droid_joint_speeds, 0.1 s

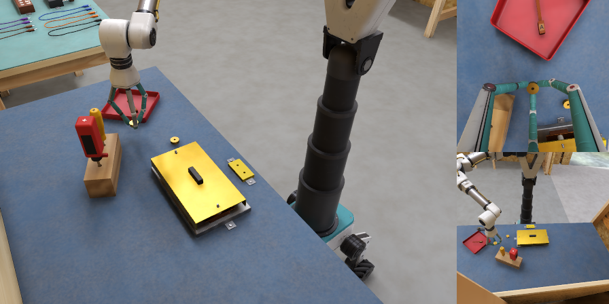R joints 75 61 -104 102 76 -66 -87, 523 -367 58, 0 0 -100, -69 73 0, 22, tips 0 -17 199, 15 9 200, -15 9 199. Torso joints 530. Base. Camera 884 592 808, -45 -59 -67, -79 61 0

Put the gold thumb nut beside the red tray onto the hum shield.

[0.31, 0.04, -0.12, 0.29, 0.09, -0.16, -0.88, 0.96, 0.000, 0.000, 0.000, 0.000, 0.000, 0.000, 0.000, 0.000, 0.000, -0.001, 0.000, 0.000, 0.00]
